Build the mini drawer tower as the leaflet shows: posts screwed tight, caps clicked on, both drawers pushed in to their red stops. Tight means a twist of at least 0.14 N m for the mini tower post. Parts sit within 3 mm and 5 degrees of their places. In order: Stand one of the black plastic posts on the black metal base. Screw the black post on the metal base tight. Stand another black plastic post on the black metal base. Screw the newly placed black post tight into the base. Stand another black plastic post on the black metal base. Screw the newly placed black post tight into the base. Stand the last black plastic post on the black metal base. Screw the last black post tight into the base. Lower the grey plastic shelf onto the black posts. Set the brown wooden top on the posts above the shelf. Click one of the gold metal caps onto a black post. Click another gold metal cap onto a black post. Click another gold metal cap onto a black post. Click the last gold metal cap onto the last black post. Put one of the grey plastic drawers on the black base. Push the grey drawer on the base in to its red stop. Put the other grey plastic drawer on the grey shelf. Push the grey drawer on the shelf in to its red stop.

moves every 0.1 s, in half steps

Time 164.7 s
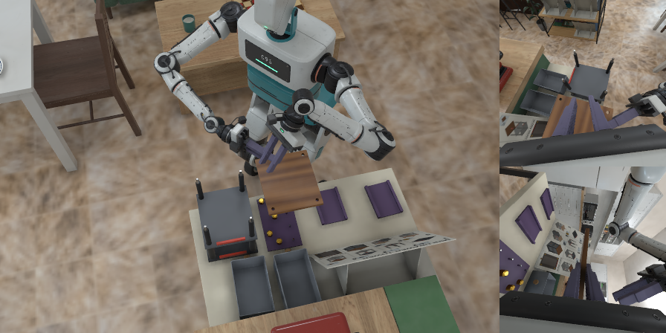C558 R509885489581502441501400499012e412871588 L502859467459587471443500582029e591845478

R422432479499502499500 Le501494501
R429452481
R433468482
R430480479
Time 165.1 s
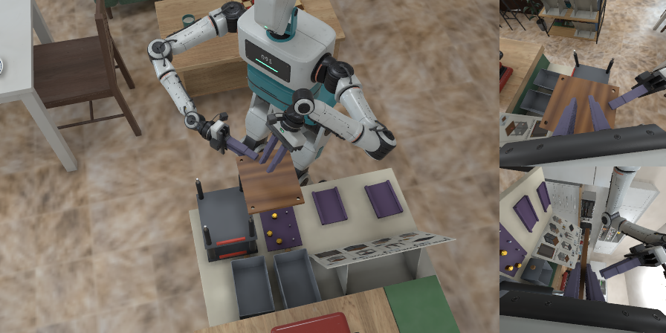C558 R494876485581502441501400498012e408857591 L502859468459587471443500582029e591844478

R419486476
R405490472
R412492474
R426496478497504500500
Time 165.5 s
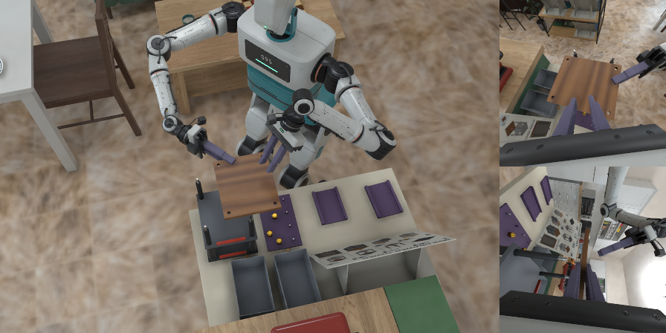C558 R475874480581502441501400499012e407852591 L502859467459587471442500582029e591844478

R437500481
R440500481499502499500
R440502481
R444506483
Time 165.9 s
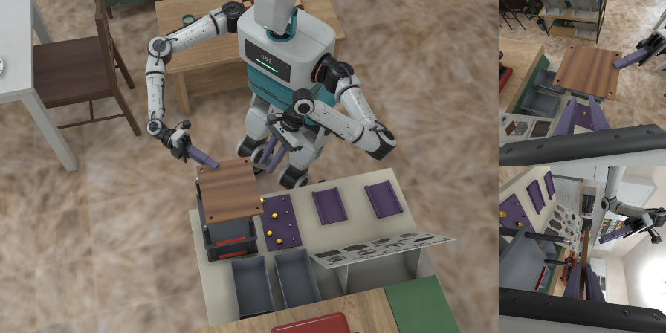C558 R461875476580502440501400498012e408853589 L502859467459587471442500582029e591844478

R464518490
R485526495
R497518497
hold
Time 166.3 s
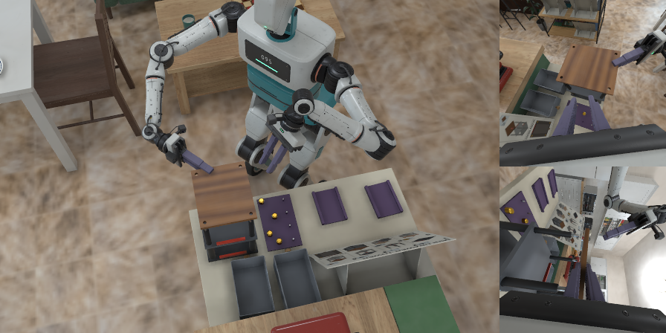C558 R458879475580502440501400498012e410856587 L502859467459587471442500582029e591844478

R500498500
R499498501496500498500
hold
hold
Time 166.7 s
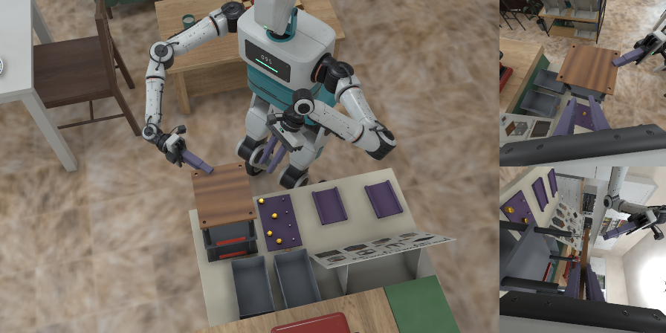C558 R457880475580501440501400499012e410856587 L502859467459587471443500582029e591844478

R501504499497502497500
R500514497495502497500
R499518499
R500516500
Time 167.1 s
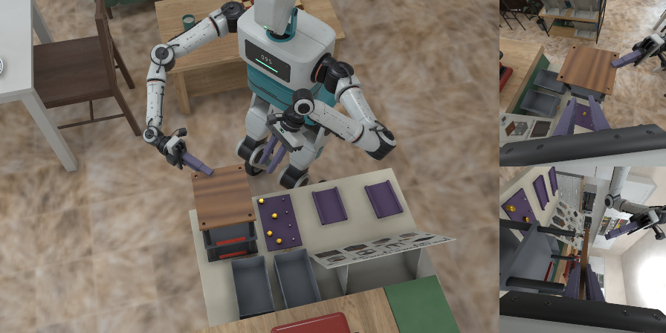C558 R457883474579499439500400501012e410859587 L502859467459587471442500582029e591844478

R501516501
R500518500
R500518500
R500518500
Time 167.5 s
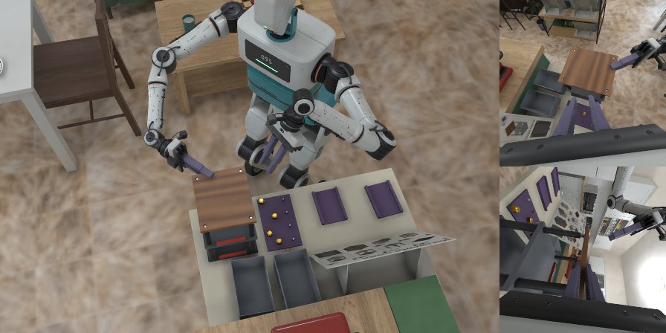C558 R457887474579499439500400501012e411862586 L502859467459587471442500582029e591844478

R500514500
R500514500
hold
hold
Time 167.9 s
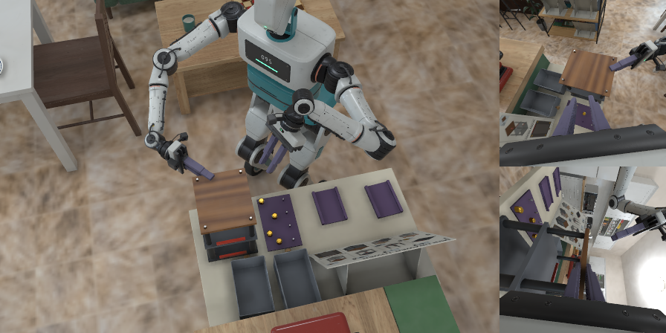C558 R457889474579499439500400501012e412864585 L502859467459587471442500582029e591844478

R499498501
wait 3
R500498500500500500516
hold
hold
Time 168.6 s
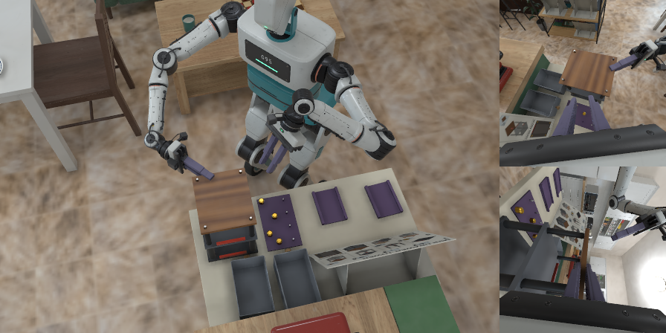C558 R457889474579500439500400500012e412863585 L502859467459587471442500582029e591844478

hold
hold
hold
R491502508 L500510503
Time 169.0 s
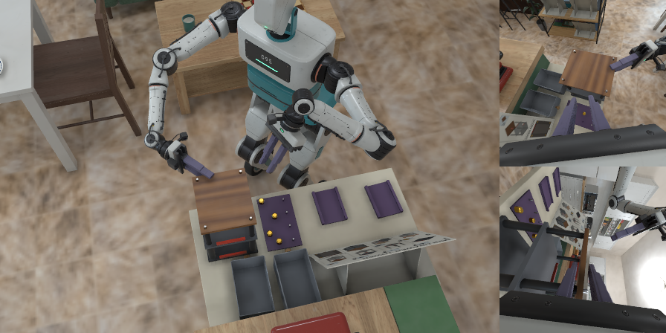C558 R457889474579499439500400501028e412863585 L502859468459587471442500582029e591844478

R476502519 L501526507499502501500
R460502533 L502550511497506503500
R446500548497498503500 L501574516498508504500
R454500563485494511500 L502594520498508504503
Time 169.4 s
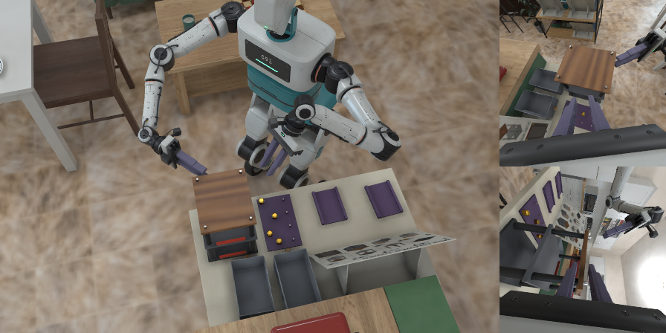C558 R449889481579500439501400502028e408863591 L503870470456585472445500584029e597849480

R482500575468486524500 L500606524497510505500
R504500582454482536500 L501610526497512508500
R510498583448480541500 L503610527498512507500
R509500578448480544500 L503610527497512505500
